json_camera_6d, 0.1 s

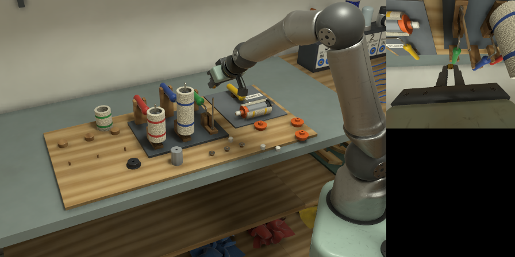R 71 -151 1438, -37 28 89, -85 30 -44, 14. Base. Camera 825, -1 -84 -54
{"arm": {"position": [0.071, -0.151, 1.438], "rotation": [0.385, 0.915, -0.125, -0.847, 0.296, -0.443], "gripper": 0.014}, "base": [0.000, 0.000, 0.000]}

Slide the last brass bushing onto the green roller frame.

{"arm": {"position": [0.072, -0.140, 1.408], "rotation": [0.342, 0.928, -0.146, -0.882, 0.263, -0.392], "gripper": 0.009}, "base": [0.000, 0.000, 0.000]}
